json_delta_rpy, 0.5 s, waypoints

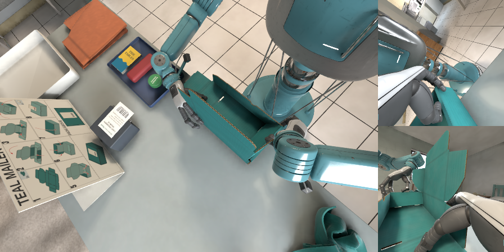R 486 -127 830, -23 73 -64, 71 58 41, 96, tips 27 -18 119, 21 97 127, 4 106 125. L 393 113 868, 7 -28 -96, 100 0 7, 33, tips -1 -29 108, 21 -65 126, 4 -90 126. Base. Camera 621 91 1463, -10 -32 -94, -71 69 -15

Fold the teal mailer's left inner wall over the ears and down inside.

{"right": {"position": {"x": -2.4, "y": 0.5, "z": -8.8}, "rotation": {"roll": 0.8, "pitch": -1.9, "yaw": 0.2}, "thumb": {"thumb_x": -15.8, "thumb_y": 2.7, "thumb_z": 0.2}, "index": {"index_x": 0.1, "index_y": -1.2, "index_z": -0.2}, "middle": {"middle_x": 0.0, "middle_y": 0.2, "middle_z": 0.0}}, "left": {"position": {"x": -3.1, "y": -2.2, "z": -7.8}, "rotation": {"roll": 0.6, "pitch": 0.8, "yaw": -0.7}, "grip": 0.44, "thumb": {"thumb_x": 4.3, "thumb_y": -1.3, "thumb_z": 12.2}, "index": {"index_x": 0.0, "index_y": 0.2, "index_z": -0.1}, "middle": {"middle_x": 0.4, "middle_y": -16.5, "middle_z": 0.2}}}
